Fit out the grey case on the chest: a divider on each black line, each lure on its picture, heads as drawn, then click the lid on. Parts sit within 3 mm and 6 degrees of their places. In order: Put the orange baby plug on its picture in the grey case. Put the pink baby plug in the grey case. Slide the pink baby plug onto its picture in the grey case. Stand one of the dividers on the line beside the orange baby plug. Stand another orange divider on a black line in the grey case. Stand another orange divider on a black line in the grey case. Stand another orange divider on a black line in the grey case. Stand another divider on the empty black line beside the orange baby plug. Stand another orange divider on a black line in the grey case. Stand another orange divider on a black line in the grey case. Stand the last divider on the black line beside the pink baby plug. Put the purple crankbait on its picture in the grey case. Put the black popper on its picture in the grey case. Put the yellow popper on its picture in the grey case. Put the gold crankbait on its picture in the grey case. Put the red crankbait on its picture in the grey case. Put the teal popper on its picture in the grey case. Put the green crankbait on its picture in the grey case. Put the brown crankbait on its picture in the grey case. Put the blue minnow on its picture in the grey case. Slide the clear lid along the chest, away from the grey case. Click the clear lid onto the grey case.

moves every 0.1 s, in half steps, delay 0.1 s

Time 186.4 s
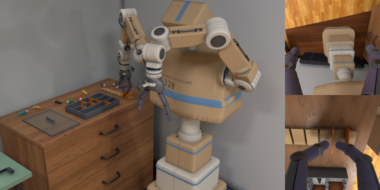C522 R469700760500600500576500435012t500485646i500514646e477578736 L506637548500600500425500566126t500575646i500426647e564564558

R503508501
hold
R502504499
R502502499
hold
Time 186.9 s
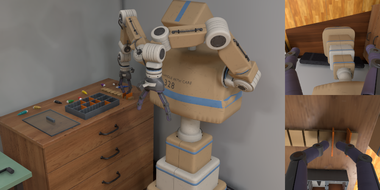C522 R469701760500600500576500435012t500485646i500514646e477579736 L506637548500600500425500566126t500575646i500426647e564564558

Rt500505500i500496500
R502502499
R502504499t500505500i500496500
Rt500505500i500496500
R503504501t500505500i500496500
Ri500496500
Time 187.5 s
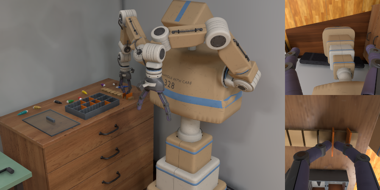C522 R469701760500600500576500435001t500492646i500510646e477580736 L506637548500600500425500566126t500575646i500426647e564564558

Rt500503498i500495498
Rt500509495i500486493
Rt500514492i500478488
R503494501t500515492i500478488
R502482499t500515492i500478488
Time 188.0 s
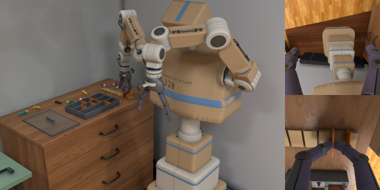C522 R469701760500600500576500435000t500494645i500508646e477579736 L506637548500600500425500566126t500575646i500426647e564564558

R502460499
R501444497500498500500
R488454484498484501500
R473476468497468502500
R459484450496452500500
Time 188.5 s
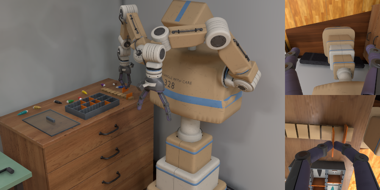C522 R467690757500600500581500442000t500494645i500508646e477571729 L506637548500600500425500566126t500575646i500426647e564564558

R448488436496440500500
R443492427496434500500
R441494421493428500500
R441496421493428500500
R444498422494430499500
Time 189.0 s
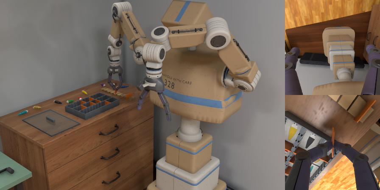C522 R452687739502600495600498498000t500494645i500508646e466567719 L506637548500600500425500566126t500575646i500426647e564564558

R443500417494426499500
R445504419494428499500
R449506423496432498500
R456508431496440498500
R466512446496452498500
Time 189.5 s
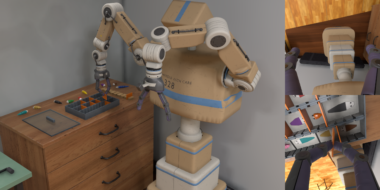C522 R437688717508600495580497560000t500494645i500508646e455568708 L506637548500600500425500566126t500575646i500426647e564564558

R476514461497466499500
R489510479498482501500
hold
hold
hold
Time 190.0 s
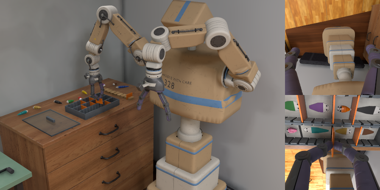C522 R432690710510599495564497576000t500494645i500508646e452570705 L506637548500600500425500566126t500575646i500426647e564564558

hold
R503508501502500499500
R502514499
R502514499502500499500
R503510501
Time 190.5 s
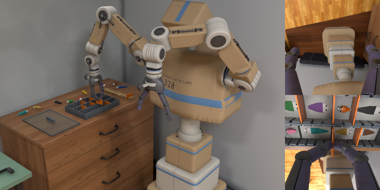C522 R432692710511599496564496576000t500494645i500508646e450571705 L506637548500600500425500566126t500575646i500426647e564564558

R501506502503500501500
R501504502505500504500
R506506499508500509500
R507508496511500514500
R507510496507500512500
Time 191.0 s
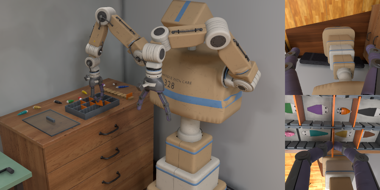C522 R432694710505600502565495576000t500494645i500508646e449571704 L506637548500600500425500566126t500575646i500426647e564564558

R506510499503500505500
hold
hold
hold
R503512501
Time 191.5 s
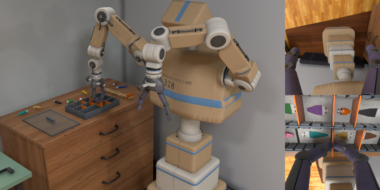C522 R433695710503600504565495576000t500494645i500508646e449572704 L506637548500600500425500566126t500575646i500426647e564564558

R503522501
R503526501
R502524499
R502518499
R503512501
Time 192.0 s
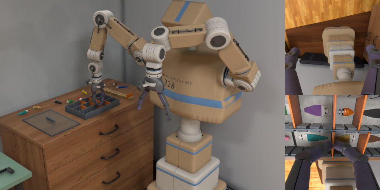C522 R433701710503600504565495576000t500494645i500508646e446577706 L506637548500600500425500566126t500575646i500426647e564564558

hold
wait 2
Rt500511495i500483491
R502500499t500504499i500494498
R502498499t500499500i500501500
R503496501t500497500i500503500
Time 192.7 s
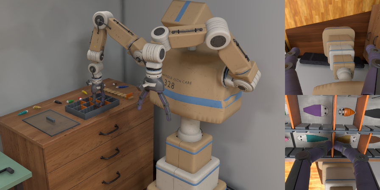C522 R433701710503600504565495576000t500492646i500509646e446577706 L506637548500600500425500566126t500575646i500426647e564564558

R503490501t500495499i500505499
R503482501t500493500i500506500
R503472501i500504500
R505466504499502498500i500502501
R513470518499516498500
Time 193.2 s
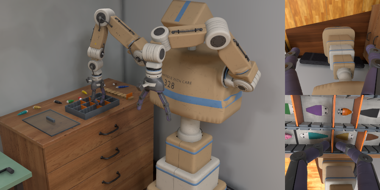C522 R433695710503600503565495576012t500485646i500514646e449572705 L506637548500600500425500566126t500575646i500426647e564564558

R523478537500532500500
R537486555499546503500
R547490567499558503500e531488530
R558494577498568501500e533492534
R562496577498572501500
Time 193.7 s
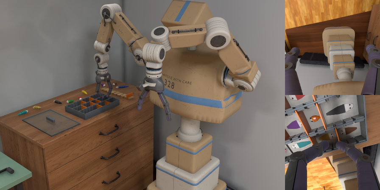C522 R445691727503600500595497532013t500485646i500514647e458568712 L506637548500600500425500566126t500575646i500426647e564564558

R568498575501572502500
R571500576501572502500
R576504573501572502500
R579506569501572502500
R576508561503568501500
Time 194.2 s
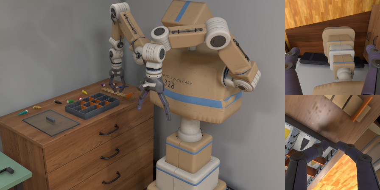C522 R462691745500600499596499471013t500485646i500514647e469569724 L506637548500600500425500566126t500575646i500426647e564564558

R572510554503562501500
R558514539503548501500
R542516526502534499500
R523512514500518500500
R508504505
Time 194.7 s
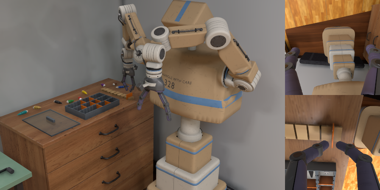C522 R475694755500600500576500435013t500485646i500514647e477573731 L506637548500600500425500566126t500575646i500426647e564564558

hold
hold
R502516499
R502528499502498499500
R502528499
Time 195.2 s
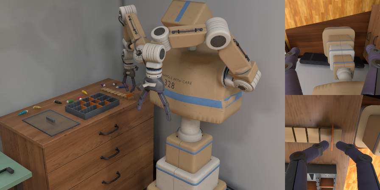C522 R475697755500600500576500435013t500485646i500514647e477575733 L506637548500600500425500566126t500575646i500426647e564564558

R502522499
R502516499
R503510501
hold
hold
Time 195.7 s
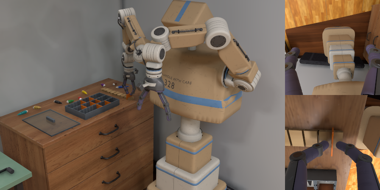C522 R475700755500600500576500436013t500485646i500514647e476578734 L506637548500600500425500566126t500575646i500426647e564564558

hold
R502502499t500505500i500495500
R502504499
Ri500495500
R503504501t500505500i500495500
Rt500505500i500495500
Ri500495500
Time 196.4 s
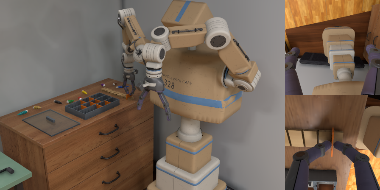C522 R475701755500600500576500436001t500491646i500509647e476578735 L506637548500600500425500566126t500575646i500426647e564564558

Rt500503498i500494497
R502500499t500508495i500485492
R502494499t500514492i500478487
R502482499t500515492i500478487
R502462499i500478488
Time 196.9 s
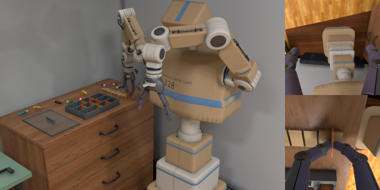C522 R475700755500600501576500435000t500493645i500506646e476576734 L506637548500600500425500566126t500575646i500426647e564564558

R497446499498498501500
R477454493498486501500
R454474484498474501500e459484464
R430486471497460499500
R412490458496450500500
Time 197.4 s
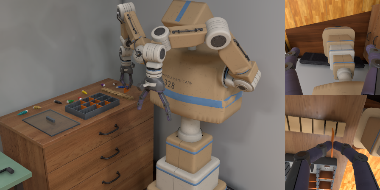C522 R468689752500600500585500447000t500493645i500506646e470569724 L506637548500600500425500566126t500575646i500426647e564564558

R403492447494444501500
R405492439496440500500
R408494428496438500500
R412496420496438500500
R420498413496440500500
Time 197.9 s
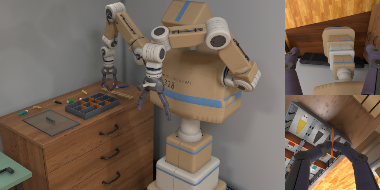C522 R439687733503600496600498506000t500493645i500506646e458568713 L506637548500600500425500566126t500575646i500426647e564564558

R424500406494438499500
R434504402494440499500
R442506397494440499500
R453506395494442499500
R463510400496448498500e477512472
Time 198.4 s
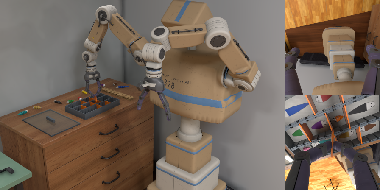C522 R422688706508600495581496559000t500493645i500506646e448570699 L506637548500600500425500566126t500575646i500426647e564564558

R475514419497458499500e483516492
R487514445497472499500e486514500
R494508471498486501500e493508500
R499504491498496501500
hold
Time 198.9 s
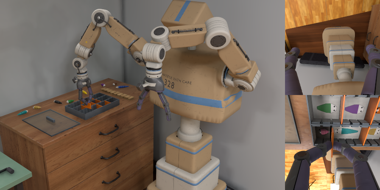C522 R418690693510599496565497576000t500493645i500506646e445573698 L506637548500600500425500566126t500575646i500426647e564564558

hold
R503500501
hold
R503498501
R504498502
hold
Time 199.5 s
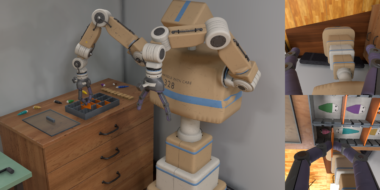C522 R418690693510599495565497576000t500493645i500506646e445573698 L506637548500600500425500566126t500575646i500426647e564564558

hold
hold
R502506499502498499500
R503512501503498498500
R503514501
R500510500
